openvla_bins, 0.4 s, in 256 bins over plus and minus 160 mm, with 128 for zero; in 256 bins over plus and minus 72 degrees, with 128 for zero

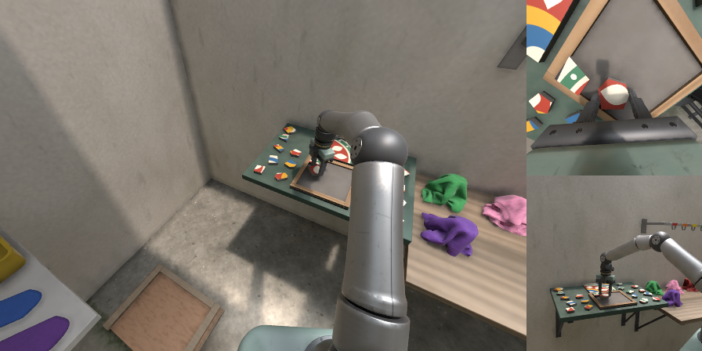R 228 -31 912, 0 72 70, 32 66 -68, 53. Camera 665, 0 -72 -70

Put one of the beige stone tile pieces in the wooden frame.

123 110 131 128 161 161 110
